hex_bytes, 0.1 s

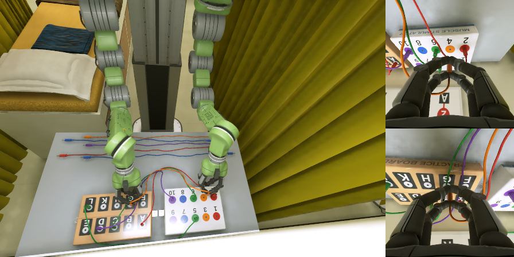R -118 760 143, 8 91 -42, 98 0 18, 0, tips 18 -3 145, 18 5 146, -18 8 147, -18 -8 147. L 174 703 178, 0 90 -43, 100 1 1, 0, tips 18 3 145, 18 -5 146, -18 -9 147, -18 7 147. Base. Camera 851, 14 84 53, 99 -16 0

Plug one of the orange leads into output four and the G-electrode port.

8187DD804800800800FFF800800800800800800800800800800800800837802864800800800FFF800800800800800800800800800800800800800800800
